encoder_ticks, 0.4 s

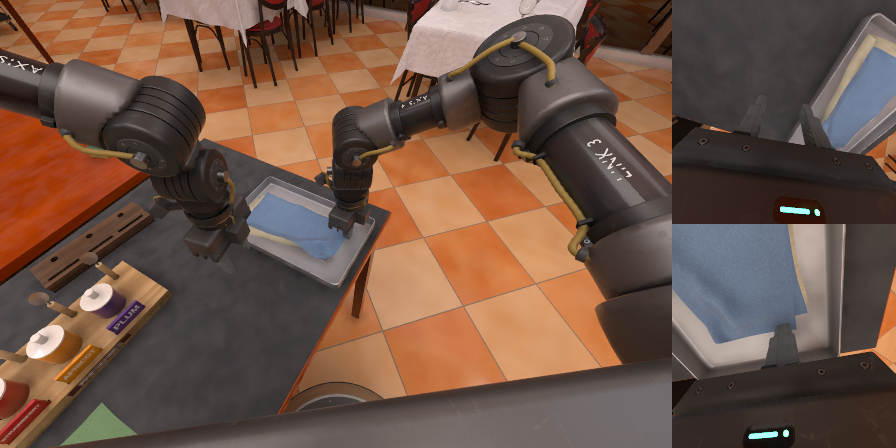R joints 98 7 -123 92 -58 7 120, 522 -87 17, 1 0 -100, 81 -58 0, 0. L joints 114 19 -119 125 -60 7 -103, 423 149 122, 0 0 -100, 91 -42 0, 47. Torso joints 658. Base. Head -7 53. Camera 124 -9 586, 60 -7 -80, -12 -99 0
3166,2125,651,3093,1392,2126,3417,0,3342,2264,693,3468,1360,2132,876,47,658,0,0,2048,1969,2647

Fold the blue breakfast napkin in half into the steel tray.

3164,2125,649,3087,1392,2128,3412,3,3342,2264,693,3467,1360,2132,876,47,658,0,0,2048,1969,2647
